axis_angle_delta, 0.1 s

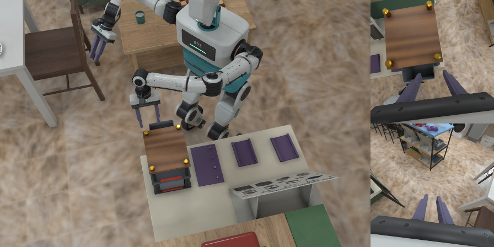R 473 -406 323, 64 -6 -77, -9 -100 0, 28. L 554 38 256, 18 23 -96, 78 -63 -1, 70. Base. Camera 1153 812 1819, -38 -35 -85, -64 77 -3

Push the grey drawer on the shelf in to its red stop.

right position: 0.0 0.0 0.0
left position: -2.0 -0.9 0.0; rotation: 0.74 -0.67 -0.01 4.2; gripper: 7.1
base: 0.0 0.0 0.0
